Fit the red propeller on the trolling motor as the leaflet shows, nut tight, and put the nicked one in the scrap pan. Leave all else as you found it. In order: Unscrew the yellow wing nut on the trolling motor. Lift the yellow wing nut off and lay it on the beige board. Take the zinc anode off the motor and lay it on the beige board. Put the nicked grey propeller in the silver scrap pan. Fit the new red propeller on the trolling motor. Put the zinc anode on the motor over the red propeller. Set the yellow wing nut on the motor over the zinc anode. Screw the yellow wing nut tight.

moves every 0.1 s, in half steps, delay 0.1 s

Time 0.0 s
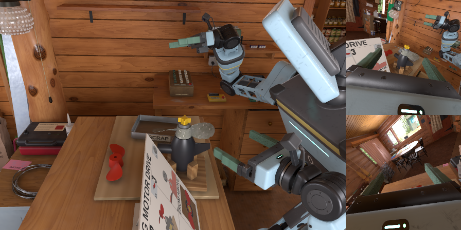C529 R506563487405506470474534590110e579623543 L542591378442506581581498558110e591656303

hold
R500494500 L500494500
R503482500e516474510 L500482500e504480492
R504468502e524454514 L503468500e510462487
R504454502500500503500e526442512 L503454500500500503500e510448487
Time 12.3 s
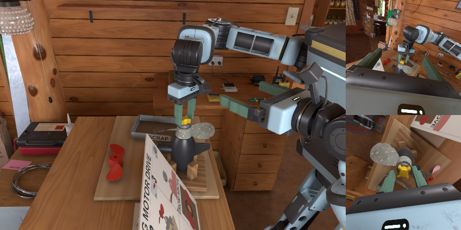C529 R516608429500600500425500434046e546556500 L542559378442506581581498558110e605616298

R500500500500526500500
hold
hold
R500500500500498500460
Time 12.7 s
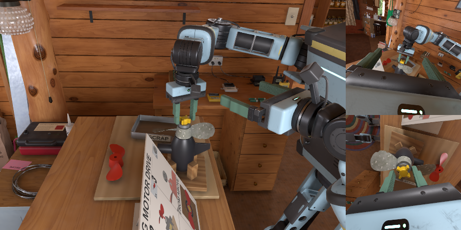C529 R516609429500600500411501455046e546556500 L542559378442506581581498558110e605616298

R500500500500500500460
R500500500500500500460
hold
R501500502500492500500
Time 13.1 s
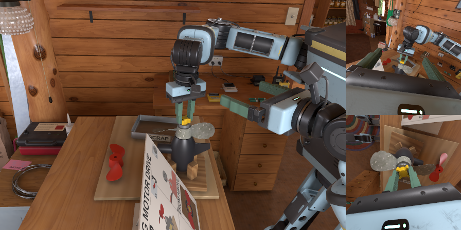C529 R515609429500600500411500454027e546556500 L542559378442506581581498558110e605616298

R501500502500454500500e501496502
R501500502500412500500
R501500502500392500500
R501500502500388500500
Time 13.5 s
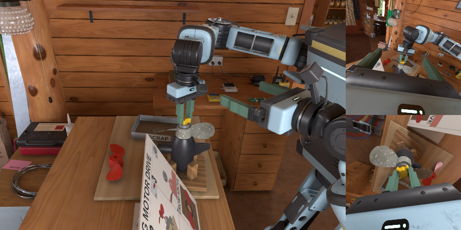C529 R515609429500600500430500428027e546556500 L542559378442506581581498558110e605616298

R501500502500386500500e498502501
R501500502499386498500
R501500502499388498500
R501500502500388500500e500504500
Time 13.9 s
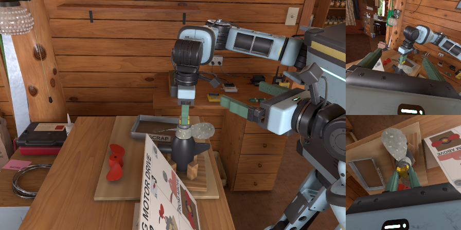C529 R515608429500600500506500400027e545558500 L542559378442506581581498558110e605617298

R501500502499388498500
R501500502500388497500
R501500502502388499500e499502498
R501500502502386499500
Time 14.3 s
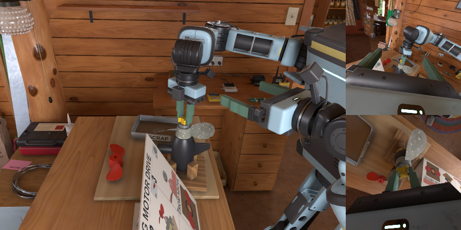C529 R515608429499600500578500437027e545559500 L542559378442506581581498558110e605617298

R501500502502386499500
R501500502502388499500e500502497
R501500502502388499500
R501500502502388499500
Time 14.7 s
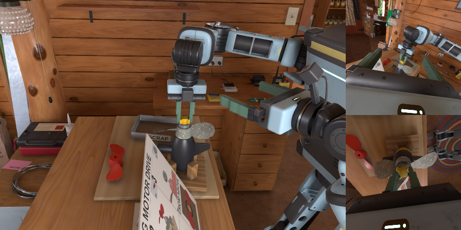C529 R515608429499600499599501516027e545560500 L542559378442506581581498558110e605617298

R501500502502388499500
R501500502502388499500e499498498
R501500502502388499500
R501500502502388499500
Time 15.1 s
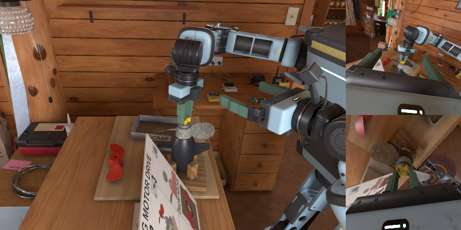C529 R515608429500600499555501584027e545561500 L542559378442506581581498558110e605617298

R501500502502388499500
R501500502502392499500e500498497
R501500502502418499500
R501500502503448500500
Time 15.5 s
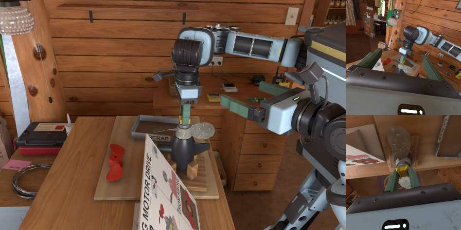C529 R515608429500600499477501597027e545561500 L542559378442506581581498558110e605617298

R501500502503476500500
R501500502503492500500
hold
hold
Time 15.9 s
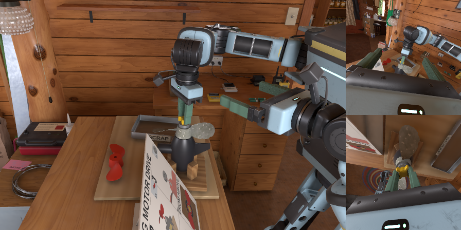C529 R515608429500600499454501589027e545561500 L542559378442506581581498558110e605617298

R501500502503500500519
hold
hold
R500498500500502500500
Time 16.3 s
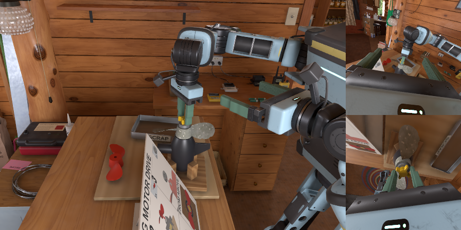C529 R516608429500600500454500589042e545561500 L542559378442506581581498558110e605616298

R499500498500526500500
R499500498500570500500
R500500500500600500500e500494500
R500500500501610502500
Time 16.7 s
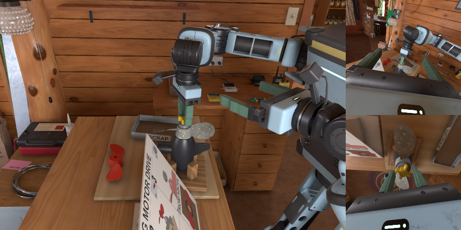C529 R516608429500600500476500597046e545562500 L542559378442506581581498558110e605616298

R500500500501612502500
R500500500500612500500
R500500500500612500500e501492502
R500500500500612500500
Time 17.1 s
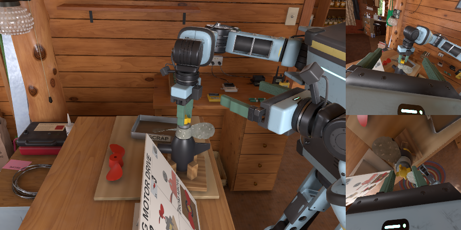C529 R516608429500600500555500584046e545561500 L542559378442506581581498558110e605617298

R500500500500612500500
R500500500500612500500
R498500501501612502500e500492500
R500500500501612502500
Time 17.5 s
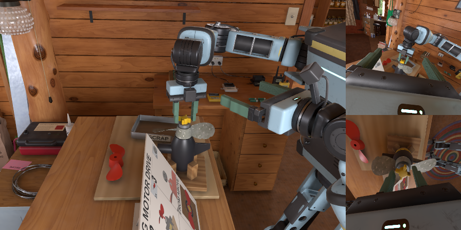C529 R516608429500600500599500516046e545560500 L542559378442506581581498558110e605617298

R500498500500612500500
R500500500500612500500e500494500
R500500500500612500500
R502500499500612500500
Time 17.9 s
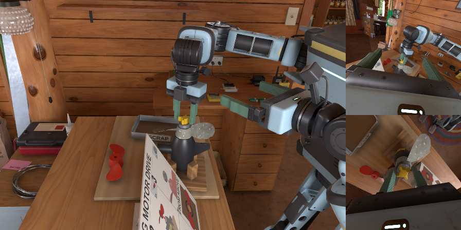C529 R515608429500600500578500438046e545559500 L542559378442506581581498558110e605617298

R500500500500612500500e501492502
R500500500500612500500
R500498500501612502500
R500500500501612502500e501494502
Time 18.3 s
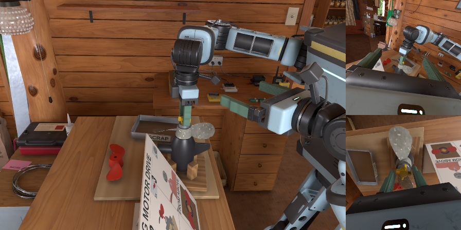C529 R516608429500600500507500400046e545557500 L542559378442506581581498558110e605617298

R500500500500612500500
R500500500498612501500
R500500500498596501500e503492500
R500500500500566500500
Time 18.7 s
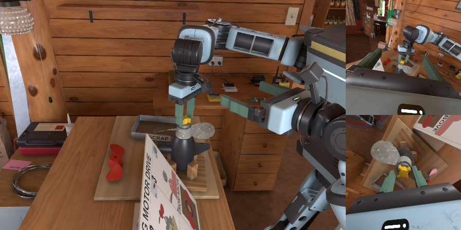C529 R516608429500600500431500428046e546557500 L542559378442506581581498558110e605617298

R500498500500538500500
hold
hold
hold
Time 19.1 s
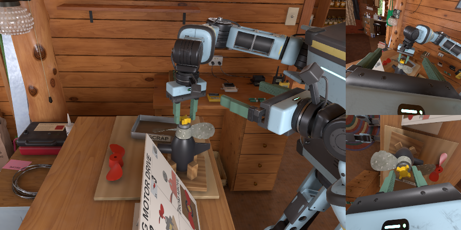C529 R516608429500600500411500454046e546556500 L542559378442506581581498558110e605617299

R500500500500500500460
R500500500500500500460
R500500500500500500460
hold
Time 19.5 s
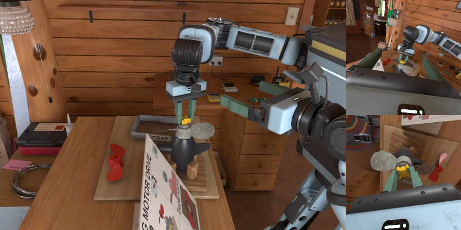C529 R515608429500600500411500454028e546556500 L542559378442506581581498558110e605616299

hold
hold
R501500502500474500500
R501500502500430500500
R501500502502400499500
